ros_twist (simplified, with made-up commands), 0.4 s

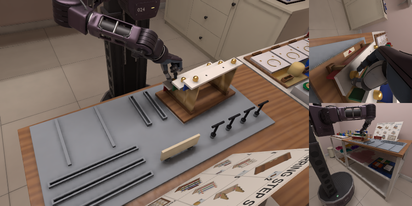R 508 -95 907, 39 15 -91, -35 93 0, 8, tips 12 25 105, 13 54 106, 5 37 56, -9 35 49, -18 34 45. Base. Camera 982 -501 1399, -57 40 -72, 51 86 8

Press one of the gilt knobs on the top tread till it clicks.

twist: {linear: {x: 0.000, y: 0.000, z: 0.000}, angular: {x: 0.00, y: 0.00, z: 0.00}}
gripper: {position: 0.023}
thumb: {thumb_x: 0.002, thumb_y: -0.018, thumb_z: 0.000}
index: {index_x: 0.000, index_y: 0.018, index_z: 0.000}
middle: {middle_x: 0.000, middle_y: 0.001, middle_z: 0.013}
ring: {ring_x: 0.001, ring_y: -0.003, ring_z: 0.016}
little: {little_x: -0.001, little_y: -0.003, little_z: 0.009}
cmd_vel: {linear: {x: 0.000, y: 0.000}, angular: {z: 0.000}}
